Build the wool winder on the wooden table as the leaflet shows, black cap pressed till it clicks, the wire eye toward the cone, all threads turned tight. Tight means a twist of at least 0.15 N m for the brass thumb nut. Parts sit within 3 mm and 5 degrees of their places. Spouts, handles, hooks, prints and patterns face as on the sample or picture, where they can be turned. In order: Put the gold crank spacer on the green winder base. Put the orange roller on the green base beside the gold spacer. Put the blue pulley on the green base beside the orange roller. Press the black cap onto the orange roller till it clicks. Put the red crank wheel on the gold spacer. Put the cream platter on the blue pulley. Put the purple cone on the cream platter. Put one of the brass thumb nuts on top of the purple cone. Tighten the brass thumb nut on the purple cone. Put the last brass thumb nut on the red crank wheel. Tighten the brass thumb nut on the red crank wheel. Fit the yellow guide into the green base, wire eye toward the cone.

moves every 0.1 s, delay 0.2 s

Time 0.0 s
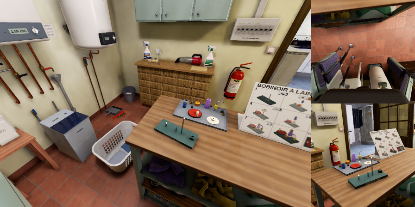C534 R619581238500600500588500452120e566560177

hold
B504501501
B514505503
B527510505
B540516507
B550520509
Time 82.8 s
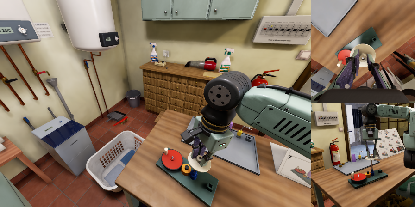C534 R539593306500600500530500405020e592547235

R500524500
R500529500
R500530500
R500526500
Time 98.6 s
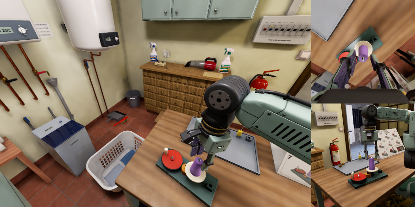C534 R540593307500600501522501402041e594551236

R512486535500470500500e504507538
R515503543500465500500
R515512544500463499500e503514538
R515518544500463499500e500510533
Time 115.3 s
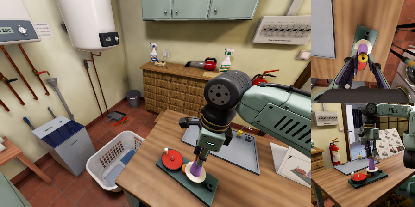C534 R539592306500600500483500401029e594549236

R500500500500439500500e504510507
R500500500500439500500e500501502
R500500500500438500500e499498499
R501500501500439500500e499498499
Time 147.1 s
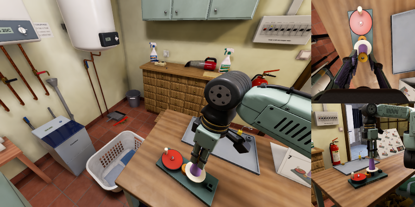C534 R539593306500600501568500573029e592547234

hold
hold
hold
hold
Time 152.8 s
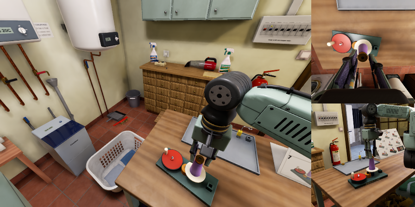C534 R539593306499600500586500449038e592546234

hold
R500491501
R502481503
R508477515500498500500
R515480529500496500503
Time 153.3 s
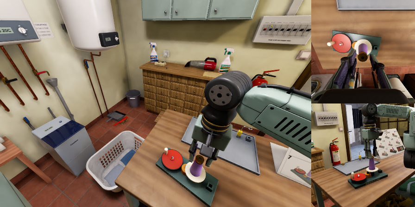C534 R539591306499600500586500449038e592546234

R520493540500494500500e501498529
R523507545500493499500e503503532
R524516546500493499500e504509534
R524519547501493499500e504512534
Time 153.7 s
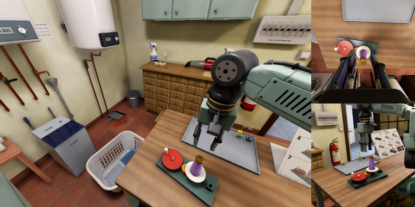C534 R544584316499600500589501454041e592544242

R523520546501493500500e503513532
R523520546501492500500e501513533
R523520546501492499500e500514533
R523519546501493499500e498514533
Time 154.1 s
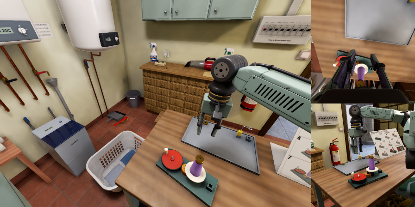C534 R554591336499600499593501463041e593548256

R523519546502493499500e496514533
R524520547502493499500e495516534
R524520547501493499500e493516534
R523520546501493499500e490514535
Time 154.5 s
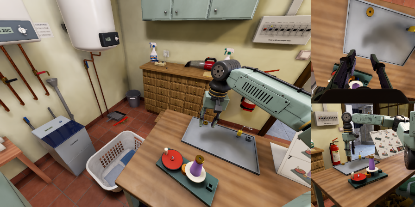C534 R564599355499600499596500473041e592554271

R522520543501493499500e489515532
R520521539501493499500e488514531
R513520526
R507517514501498499500
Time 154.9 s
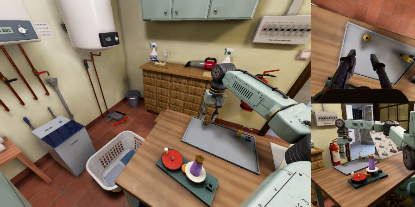C534 R573607374499600499599500483041e588560286

R503510505
hold
hold
hold
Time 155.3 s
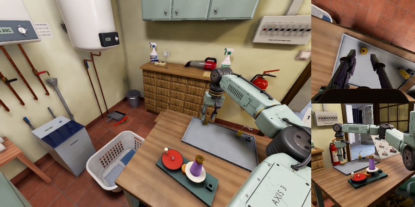C534 R577614381500600500599500487041e585565292

R500507500
R500515500
R500520500
R500519500
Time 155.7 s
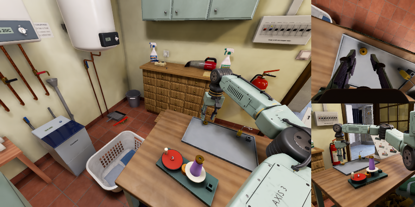C534 R577615381500600500599500487041e586565292

R500515500501500500500
R500511499e502503499
R500506500e501500498
hold
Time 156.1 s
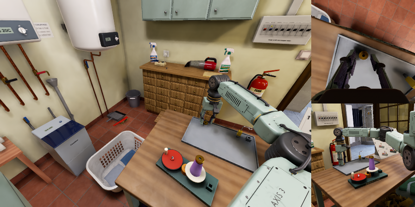C534 R577622381500600500599500487041e587569292

R500500500
R500500500500500500479
hold
hold
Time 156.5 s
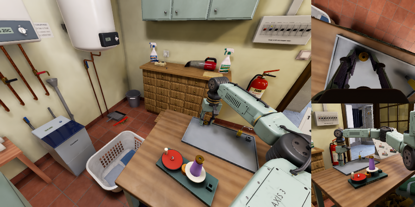C534 R577624381500600501599500487041e587569291

hold
hold
hold
hold
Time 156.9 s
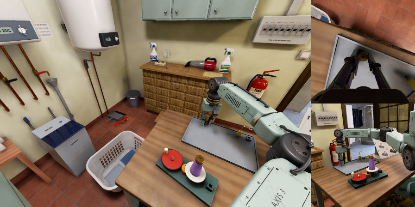C534 R577624381500600501599500487025e587569291

R500500499500500500494
hold
R501500500
hold
hold
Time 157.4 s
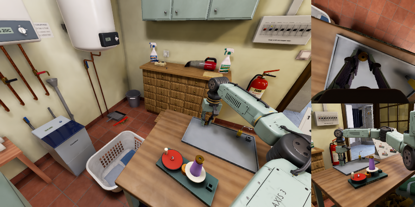C534 R577624381500600501599500487025e587569291

hold
R498491499500498500500
R495483495500495500500
R486480485500485500500
R477482475500475500500e508490482
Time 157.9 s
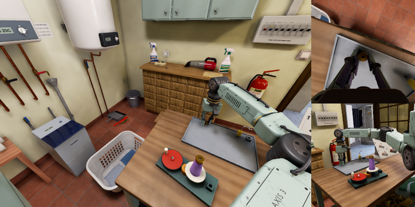C534 R577623381500600501599500488025e587569291

R470487468499468500500e509492479
R468490467499466501500e509496479
R467493466499465501500e509499479
R468493466499465501500e508500481
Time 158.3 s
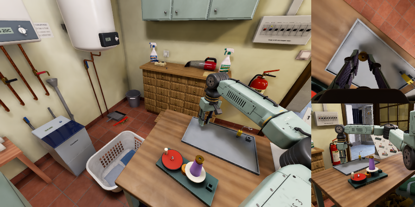C534 R569615372501600501598499519025e590565284

R467493465499464500500e507501483
R467493466499465500500e505502488
R467493466499465501500e505504489
R467493466499465501500e504504491
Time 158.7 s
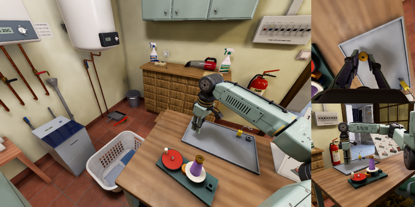C534 R553612356501600501572499570025e594565275

R468493466499465501500e503501492
R467493466499465500500e500488491
R466493465500464500500e499487492
R467493465500465501500e499496497
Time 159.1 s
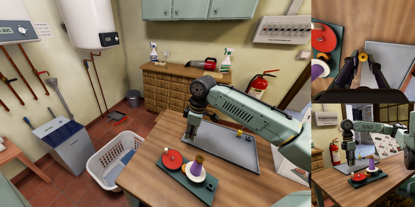C534 R541609343500600501535499594025e595565272

R468494467499465501500e500505504
R470496470499468501500e499506508
R477503477499476501500
R485509485499485501500
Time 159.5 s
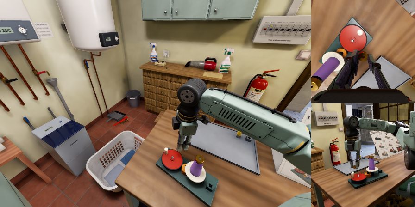C534 R526606327500600501479499598025e595563271

R493510493499493501500
R498507498
R500503500500499500500
hold
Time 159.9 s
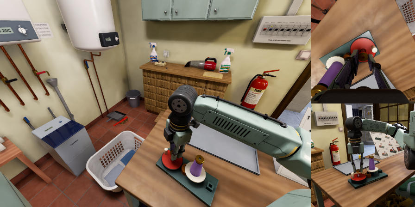C534 R521609321499600500460500592025e595567272

hold
hold
R500501501
R499503501500501500500
R499504500
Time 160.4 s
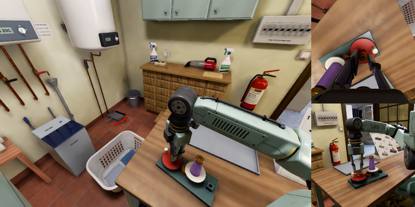C534 R521610322499600500460500592025e595567273

R500505500
R501505500
R500505500
R500504500
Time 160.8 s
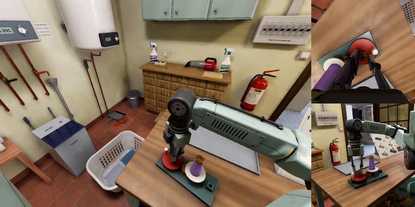C534 R521612322499600500461500592025e595568273

R500505500
R500505500
R500500500
hold
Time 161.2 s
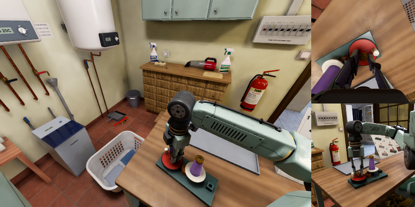C534 R521613322499600500461500592025e596569273

hold
hold
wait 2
R500500500500525499500
R500501499500550499500e497474490
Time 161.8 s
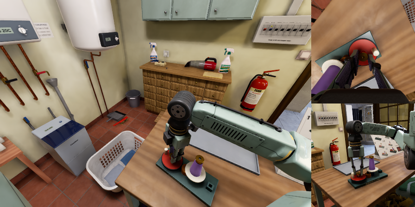C534 R521613322499600500461500592025e596569273

R500501498500560499500
R500501498500561500500e495470486
R499501498500562500500
R499501498500562500500e496486495
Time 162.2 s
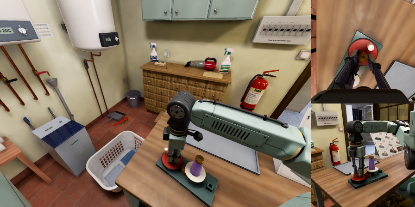C534 R521613321500600500527500596025e595561270

R498501499500561500500e498496500
R498501499500553500510e500500502
R499501500500512500508
R501501500499467500500
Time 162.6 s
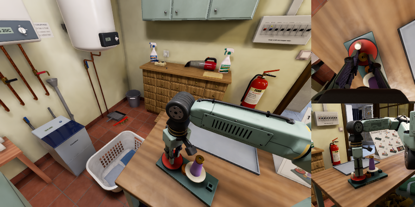C534 R520613321500600501595499532025e593553267

R502500501499443500500e507531511
R502500502500438500500
R501500502500438500500e502524511
R500500502500438500500e501510505
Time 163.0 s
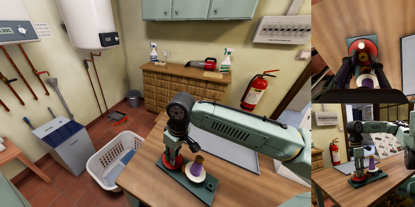C534 R521614321500600500565500576033e595562270

R500500502500438500500e499499502
R500500502500446500486e499496500
R500500501500488500500
R500500499500534500500e498479490
